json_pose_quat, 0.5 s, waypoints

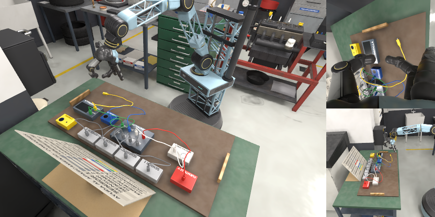R 887 47 163, 44 -8 -90, -89 -19 -42, 24, tips 0 -25 158, 30 120 161, 0 22 160, -30 125 157. Base. Camera 1081 889 704, -44 -58 -68, -83 56 5
{"arm": {"position": [0.887, 0.047, 0.163], "rotation": [0.115, -0.745, 0.627, -0.197], "gripper": 0.024, "thumb": [0.000, -0.025, 0.158], "index": [0.030, 0.120, 0.161], "middle": [0.000, 0.022, 0.160], "ring": [-0.030, 0.125, 0.157]}, "base": [0.000, 0.000, 0.000]}

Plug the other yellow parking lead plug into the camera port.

{"arm": {"position": [0.871, 0.030, 0.133], "rotation": [-0.110, -0.832, 0.446, -0.311], "index": [0.030, 0.123, 0.158], "ring": [-0.030, 0.124, 0.158]}}
